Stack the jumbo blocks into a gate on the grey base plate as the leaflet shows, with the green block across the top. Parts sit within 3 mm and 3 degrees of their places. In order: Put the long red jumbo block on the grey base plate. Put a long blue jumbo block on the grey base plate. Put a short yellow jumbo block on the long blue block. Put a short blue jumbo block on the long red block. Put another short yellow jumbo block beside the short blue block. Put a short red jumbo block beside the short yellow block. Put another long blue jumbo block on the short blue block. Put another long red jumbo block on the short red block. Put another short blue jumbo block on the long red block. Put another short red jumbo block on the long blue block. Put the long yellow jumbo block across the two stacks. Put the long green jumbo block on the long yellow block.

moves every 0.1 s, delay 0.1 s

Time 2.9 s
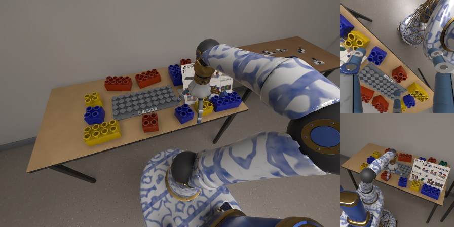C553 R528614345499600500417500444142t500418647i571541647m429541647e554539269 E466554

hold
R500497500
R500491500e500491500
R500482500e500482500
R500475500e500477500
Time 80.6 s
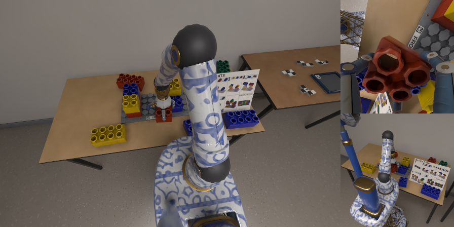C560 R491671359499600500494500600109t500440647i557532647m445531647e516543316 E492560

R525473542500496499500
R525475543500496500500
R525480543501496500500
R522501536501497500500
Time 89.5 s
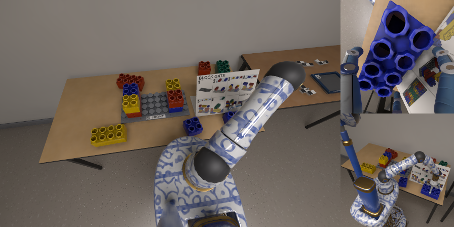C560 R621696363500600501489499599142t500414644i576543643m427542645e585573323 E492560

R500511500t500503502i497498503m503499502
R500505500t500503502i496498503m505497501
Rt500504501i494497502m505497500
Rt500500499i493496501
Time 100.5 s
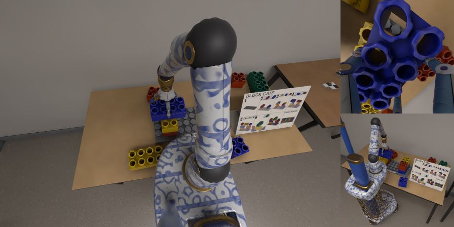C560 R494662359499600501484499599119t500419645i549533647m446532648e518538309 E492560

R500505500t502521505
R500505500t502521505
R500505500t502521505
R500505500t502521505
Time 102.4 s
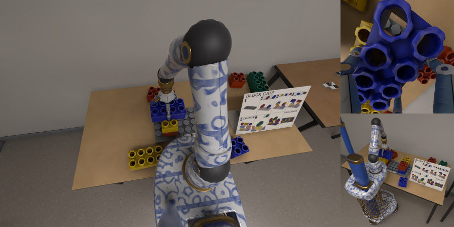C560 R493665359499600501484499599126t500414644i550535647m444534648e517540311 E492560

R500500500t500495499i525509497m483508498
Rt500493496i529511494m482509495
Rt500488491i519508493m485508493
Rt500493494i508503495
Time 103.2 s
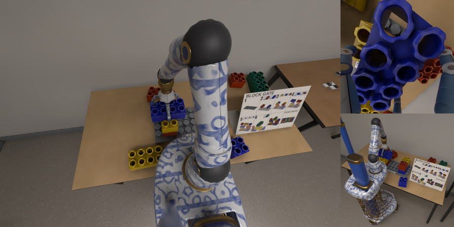C560 R493665359499600502484498599142t500406639i580546641m420546641e517540311 E492560

R500496500
R500488500
R500476501
R499464504500501500500
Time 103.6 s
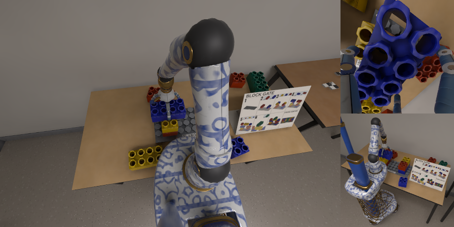C560 R493662359499600502484498599142t500408641i580546641m420546641e518539310 E492560

R497462514500503500500
R493471530499506500500
R490484544499508499500
R488494550499509499500
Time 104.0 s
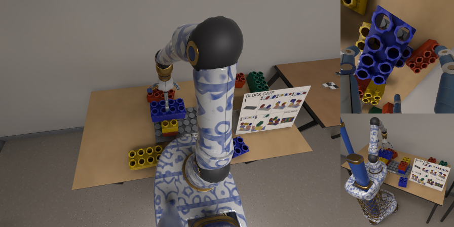C560 R491648370499600501491499600142t500408641i580546641m420546641e518538309 E492560

R488500551500509500500
R489503551501509500500
R490510549501508500500
R490520545501507500500
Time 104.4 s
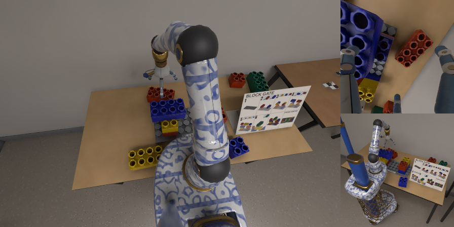C560 R486648388500600500502500600142t500408641i580546641m420546641e515546319 E492560

R492531540501507500500
R493539534501506500500
R495544529501505501500
R496546525501504501500
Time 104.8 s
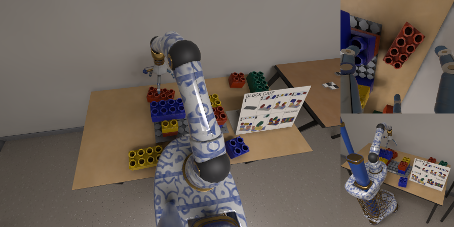C560 R483661404500600500511500599142t500408641i580546641m420546641e510563333 E492560

R497544520501503500500
R497539515501503500500
R498531510
R499521505
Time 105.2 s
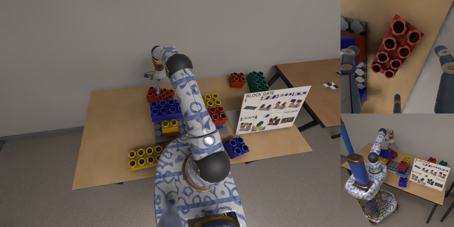C560 R482679412500600499517501599142t500408641i580546641m420546641e507582343 E492560

R500511502
R500504501
hold
hold
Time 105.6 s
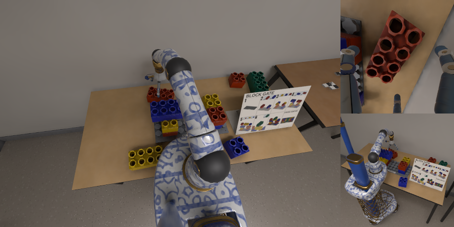C560 R482682413500600500516500599142t500408641i580546641m420546641e507584343 E492560

hold
R499508500t500505503i496498503m505497504
R499517500
R500526500i496498503m506497504
R500529500t500503502i495497503m507496504
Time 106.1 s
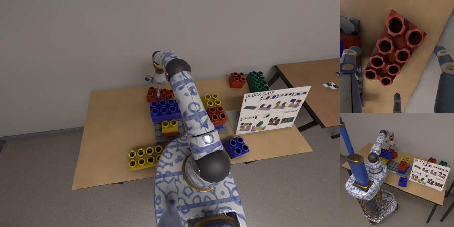C560 R481686413500600500516500599142t500411643i577545642m423545643e506586344 E492560

R500528500i495497503m507496502
R500524500t500503502i495497503
R500517500t500503502i496498502
R500511500t500504502i496498501m505497500
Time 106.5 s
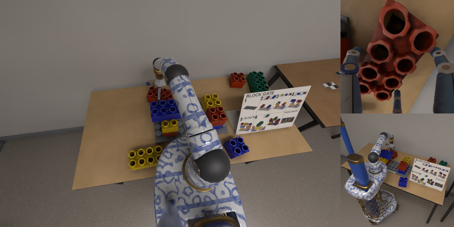C560 R481697413500600500516500599142t500414645i572542646m431540646e506594346 E492560

Rt500505501i495497500
Rt500506501m505497500
R500500500t500500501i496498500m504497500
Rt500498500i496498500m504497500
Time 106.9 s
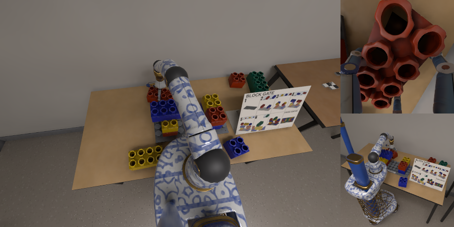C560 R481700413500600500516500599138t500420646i566538647m436537647e505596346 E492560

Ri496498500m501499500
Ri496498500
Ri496497500m499500500
Ri496497500
Ri496497500
Ri496497500
Ri495496500
hold
Ri495496500
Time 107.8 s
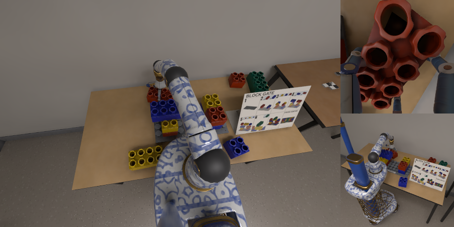C560 R481700413500600500516500599133t500416646i557534646m437536646e505596346 E492560

Ri495496500
Ri494496500
Ri494495501
Ri494495501
hold
hold
Ri495495501
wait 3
Rt500507502m505497501
Rt500510503i491493501m509495502
Rt500510503m509495502
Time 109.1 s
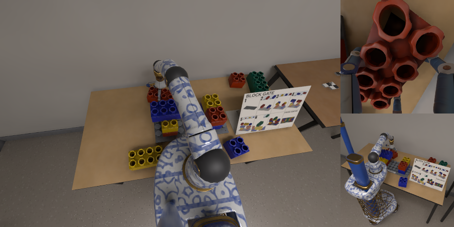C560 R481700413499600500516500599129t500417646i554534646m439535647e506596346 E492560

Rt500509503i490492501
Rt500509503i490490501m506495501
Rt500510503i489489501m506494501
Rt500512504i488488501m507493501
hold
Rt500514504i487487500m509492501
Rt500516504i486486500m510491501
Ri485485499m511490501
Rt500517504i484483499m512489501
hold
R501499500
R502493500
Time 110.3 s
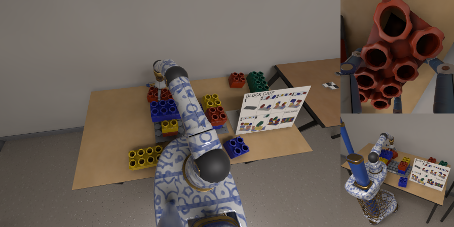C560 R481700413500600501516499599121t500419646i551533646m446533648e505596346 E492560

R505484500t501517505i485482500m510488501
R512471500500499500500
R521462499
R531459498500498500500t501518505i486481499m508489501
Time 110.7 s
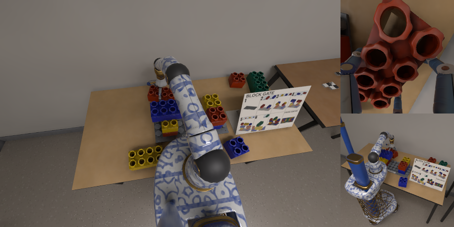C560 R485692413500600501516499599120t500418646i550533647m447533648e509586345 E492560

R537460497500497500500
R540462496499496500500t501518505i487481499m507489500
R540463494499496500500
R541463493499496500500
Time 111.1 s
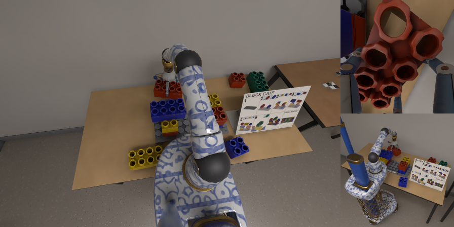C560 R498678412499600502512499599120t500418646i550533647m447533648e516575342 E492560

R540463491499497499500t501518505i488480499m506489501
R540464490499497499500
R541466488499496500500t501518505m505490501
R544472484499496500500
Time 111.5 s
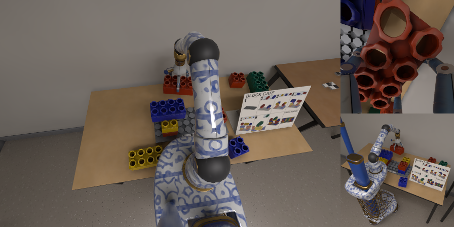C560 R514663409499600502507499600120t500418646i550533647m447533648e525562336 E492560

R546479481499496500500t501519505i488479499m504490500
R546486477499495499500
R547491474499495499500
R546494471499495500500
